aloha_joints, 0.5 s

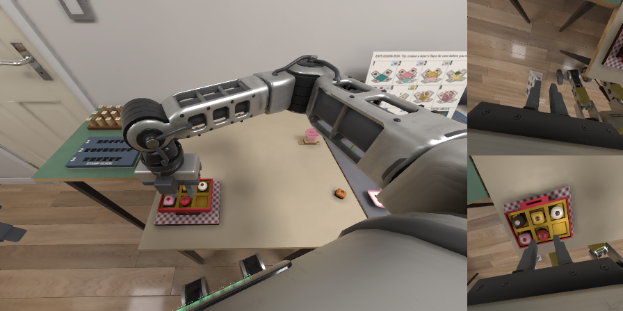R joints 84 11 -90 109 -96 90 -62, 323 31 912, 0 0 -100, -33 -94 0, 33. L joints 88 86 -85 128 -88 92 -157, 321 340 956, 0 0 -100, -33 -94 0, 18. Torso joints 397. Base. Head -20 50. Camera 112 -26 1266, 60 -22 -77, -34 -94 0
[1.543, 1.492, -1.491, 2.226, -1.542, 1.611, -2.741, 0.16, 1.465, 0.185, -1.577, 1.897, -1.675, 1.578, -1.088, 0.30, 0.397, 0.000, 0.000, 0.000, -0.347, 0.874]

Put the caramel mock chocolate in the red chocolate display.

[1.543, 1.493, -1.491, 2.226, -1.542, 1.611, -2.742, 0.16, 1.449, 0.623, -1.504, 2.263, -1.615, 1.562, -1.001, 0.32, 0.397, 0.000, 0.000, 0.000, -0.344, 0.874]
